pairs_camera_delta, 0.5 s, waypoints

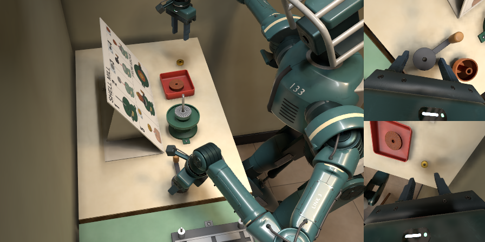R -5 -329 1562, -1 68 73, -70 -53 48, 49. L -3 184 1259, -33 43 84, 61 -58 54, 76. Base. Camera 1894, 0 -68 -73

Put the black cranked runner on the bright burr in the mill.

R: position x=+0 y=+1 z=+0 | L: position x=-1 y=+3 z=+3 rotation rx=-0.1 ry=-0.2 rz=+0.0 grip=-35 | base forward=+0 left=+0 turn_left=+0.0
